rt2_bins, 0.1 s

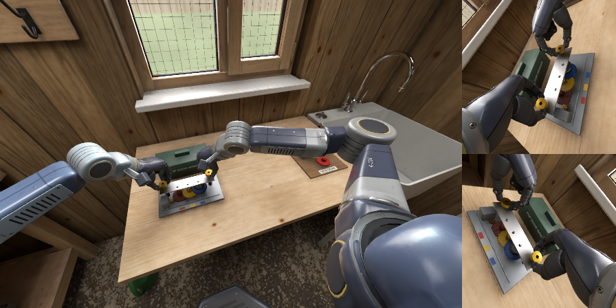R 505 -71 88, 0 0 -100, 85 53 0, 19, tips 14 31 123, 24 66 125, 6 63 124, -10 41 58, -22 41 52. L 506 97 87, -1 1 -100, -72 69 1, 18, tips 13 -29 124, 24 -63 125, 6 -62 124, -10 -41 58, -21 -40 52. Base. Head -18 43. Camera 112 -25 550, 69 -23 -69, -31 -95 0

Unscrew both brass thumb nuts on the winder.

0 128 128 128 127 129 156 247 128 130 128 128 128 128 128 128 128 127 129 127 128 128 128 128 128 128 128 128 159 246 128 128 128 128 128 128 128 128 128 128 128 128 128 128 128 128 128 128 128 128
